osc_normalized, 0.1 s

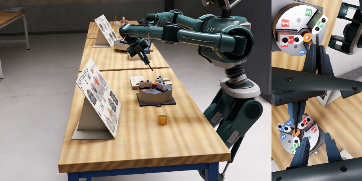R 445 -145 263, 31 55 -77, 86 -50 -1, 30. L 442 -47 214, -52 0 -85, -85 1 52, 6. Base. Camera 671 1836 692, -8 -94 -32, -100 9 -2

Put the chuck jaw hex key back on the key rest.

[0.029, 0.070, -0.041, 0.000, 0.000, 0.000, 0.46, 0.046, -0.003, 0.007, -0.034, 0.080, 0.315, 1.00, 0.000, 0.000, 0.000]
